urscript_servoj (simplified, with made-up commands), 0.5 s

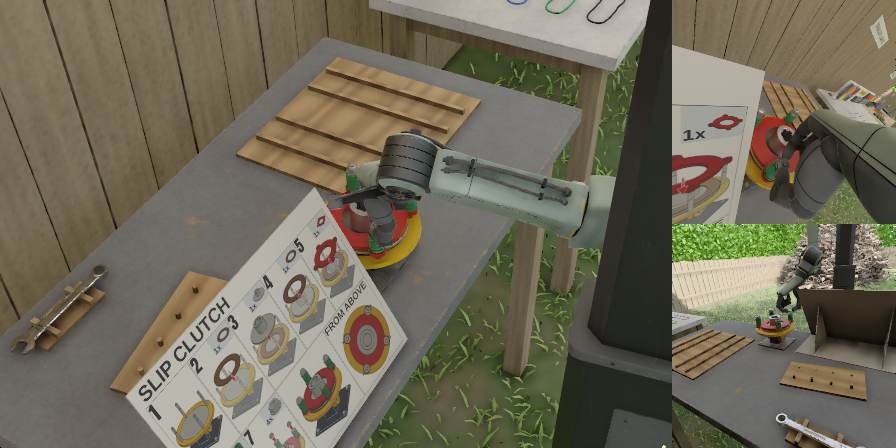R joints -101 1 104 -34 -90 66, 100 461 144, 0 1 -100, 86 51 0, 7, tips 23 37 129, 24 72 131, 8 54 76, -14 51 67. Torso joints 833. Base. Camera -866 82 1149, 66 31 -69, 37 -93 -6
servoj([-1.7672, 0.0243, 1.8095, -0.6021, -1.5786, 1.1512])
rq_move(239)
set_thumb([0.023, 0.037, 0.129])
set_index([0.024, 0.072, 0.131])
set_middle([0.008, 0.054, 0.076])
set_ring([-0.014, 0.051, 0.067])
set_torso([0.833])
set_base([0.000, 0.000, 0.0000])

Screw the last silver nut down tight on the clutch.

servoj([-1.7901, 0.0596, 1.7683, -0.6399, -1.6648, 1.2755])
rq_move(233)
set_thumb([0.023, 0.035, 0.129])
set_index([0.024, 0.074, 0.131])
set_ring([-0.014, 0.050, 0.068])
set_base([0.000, 0.000, 0.0002])
